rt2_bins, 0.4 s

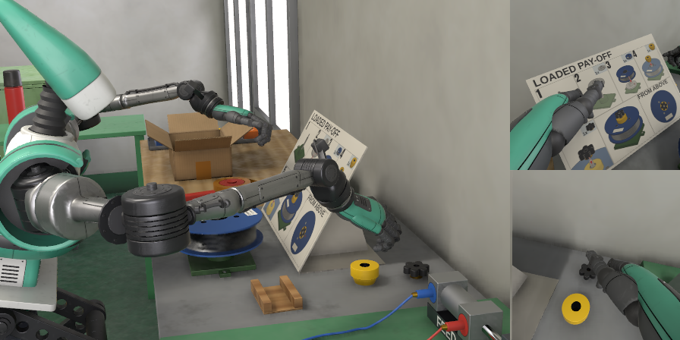R 664 -243 106, 5 46 -89, 98 -21 -5, 0, tips 65 96 80, 23 80 105, 4 84 111, -13 79 106, -32 68 91. L 554 206 195, 10 -48 -87, -93 27 -26, 0, tips 64 -96 80, 23 -80 105, 5 -84 111, -14 -78 106, -32 -69 91. Base. Camera 149 -1483 629, 23 93 -27, 97 -25 -4

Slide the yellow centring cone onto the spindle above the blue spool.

0 140 122 126 124 121 144 255 128 128 128 128 128 128 128 128 128 128 128 128 128 128 128 128 129 128 128 126 127 255 128 128 128 128 128 128 128 128 128 128 128 128 128 128 128 128 128 128
